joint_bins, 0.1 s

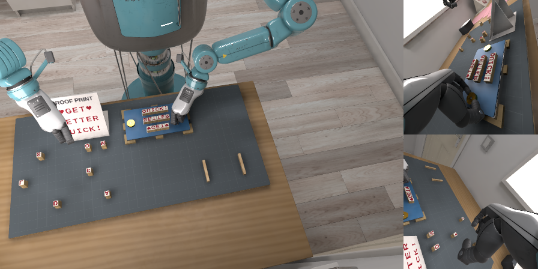R joints 77 72 -73 121 66 -58 29, 479 -271 185, 0 0 -100, 91 41 0, 21, tips 17 22 106, 17 72 107, 6 44 74. L joints 73 36 -102 118 27 -54 60, 408 48 30, 0 0 -100, -75 66 0, 11, tips 22 -28 106, 18 -63 108, 6 -45 63. Torso joints 295. Base. Camera 868 -30 876, -41 14 -90, 22 97 5

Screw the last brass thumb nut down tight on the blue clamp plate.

128 128 128 128 128 128 128 57 128 128 128 128 128 128 128 128 128 128 128 128 129 128 126 129 0 129 129 129 128 127 129 128 128 128 128 128 128 128
